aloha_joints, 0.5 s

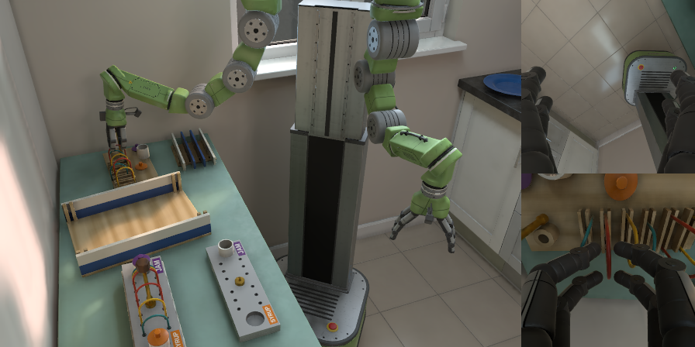R joints 77 22 18 69 139 128 12, 216 -711 115, 10 -9 -99, 69 72 0, 13, tips 18 -14 147, 18 14 146, -18 14 146, -18 -14 146. L joints 32 -32 70 72 56 -142 114, 370 377 128, 0 0 -100, 0 -100 0, 126, tips 18 74 147, 18 -74 147, -18 -74 147, -18 74 147. Torso joints 835. Base. Camera 1428 335 974, -78 -31 -55, -36 93 -1
[0.557, -0.559, 1.217, 1.263, 0.971, -2.484, 1.985, 1.00, 0.018, 0.074, 0.147, 0.018, -0.074, 0.147, -0.018, -0.074, 0.147, -0.018, 0.074, 0.147, 1.352, 0.389, 0.311, 1.198, 2.428, 2.230, 0.208, 0.10, 0.018, -0.014, 0.147, 0.018, 0.014, 0.146, -0.018, 0.014, 0.146, -0.018, -0.014, 0.146, 0.835, 0.000, 0.000, 0.000]

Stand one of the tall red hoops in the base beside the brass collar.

[0.557, -0.559, 1.217, 1.263, 0.971, -2.484, 1.985, 1.00, 0.018, 0.074, 0.147, 0.018, -0.074, 0.147, -0.018, -0.074, 0.147, -0.018, 0.074, 0.147, 1.351, 0.388, 0.312, 1.200, 2.428, 2.231, 0.209, 0.00, 0.018, -0.006, 0.147, 0.018, 0.006, 0.147, -0.018, 0.006, 0.147, -0.018, -0.006, 0.147, 0.835, 0.000, 0.000, 0.000]
